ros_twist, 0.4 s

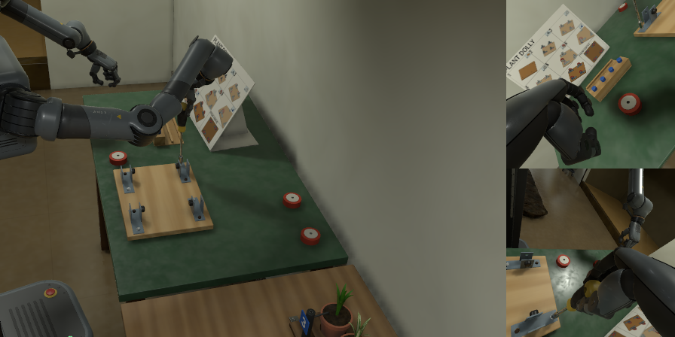R 602 -42 1045, -5 -2 -100, -51 86 1, 24, tips 19 27 126, 25 66 126, 6 68 122, -14 43 56. L 495 373 945, 1 1 -100, -86 50 0, 8, tips 17 -29 107, 25 -64 109, 6 -44 75, -13 -40 67. Base. Camera -148 -1535 2022, 47 67 -58, 85 -52 9

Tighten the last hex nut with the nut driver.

right_twist: {linear: {x: -0.001, y: 0.001, z: -0.013}, angular: {x: 0.00, y: 0.00, z: 0.00}}
right_gripper: {position: 0.009}
right_thumb: {thumb_x: 0.000, thumb_y: 0.000, thumb_z: 0.000}
right_index: {index_x: 0.000, index_y: 0.000, index_z: 0.000}
right_middle: {middle_x: 0.000, middle_y: 0.000, middle_z: 0.000}
right_ring: {ring_x: 0.000, ring_y: 0.000, ring_z: 0.000}
left_twist: {linear: {x: 0.000, y: 0.000, z: 0.000}, angular: {x: 0.00, y: 0.00, z: 0.00}}
left_gripper: {position: 0.008}
left_thumb: {thumb_x: 0.000, thumb_y: 0.000, thumb_z: 0.000}
left_index: {index_x: 0.000, index_y: 0.000, index_z: 0.000}
left_middle: {middle_x: 0.000, middle_y: 0.000, middle_z: 0.000}
left_ring: {ring_x: 0.000, ring_y: 0.000, ring_z: 0.000}
cmd_vel: {linear: {x: 0.000, y: 0.000}, angular: {z: 0.000}}
